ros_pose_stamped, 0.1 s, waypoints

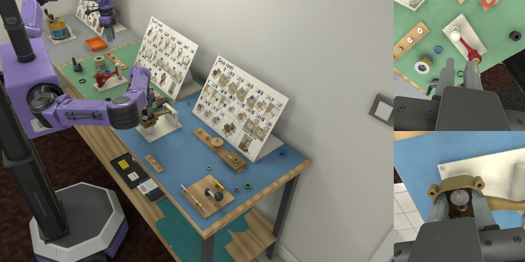R 428 -149 83, 0 0 -100, 98 18 0, 38. L 436 298 257, 0 0 -100, -60 -80 0, 17. Base. Camera 105 -1289 1043, 34 66 -67, 89 -45 0
right_pose: {position: {x: 0.4281, y: -0.1488, z: 0.0834}, orientation: {x: -0.640, y: -0.769, z: -0.001, w: 0.001}}
right_gripper: {position: 0.0385}
left_pose: {position: {x: 0.4358, y: 0.2979, z: 0.2566}, orientation: {x: -0.948, y: 0.319, z: -0.001, w: 0.001}}
left_gripper: {position: 0.0175}
base: {forward: 0.0000, left: 0.0000, turn_left: 0.000}

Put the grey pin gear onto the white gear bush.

right_pose: {position: {x: 0.4286, y: -0.1485, z: 0.0834}, orientation: {x: -0.640, y: -0.768, z: 0.001, w: 0.001}}
right_gripper: {position: 0.0338}
left_pose: {position: {x: 0.4355, y: 0.2986, z: 0.2563}, orientation: {x: -0.948, y: 0.319, z: -0.001, w: 0.001}}
left_gripper: {position: 0.0185}
